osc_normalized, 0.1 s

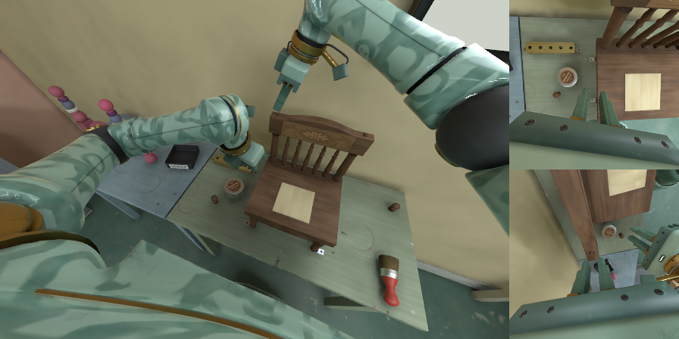R 545 114 405, 2 30 -96, -100 1 -1, 15. L 424 154 270, 33 -9 -94, -24 -97 0, 19. Base. Head 21 52. Camera 136 28 649, 58 22 -79, 36 -93 0

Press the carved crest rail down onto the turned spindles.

[0.005, 0.008, -0.031, 0.000, 0.000, 0.000, 0.73, 0.000, 0.000, 0.000, 0.000, 0.000, 0.000, 0.66, 0.000, 0.000, 0.000, 0.000, 0.000]
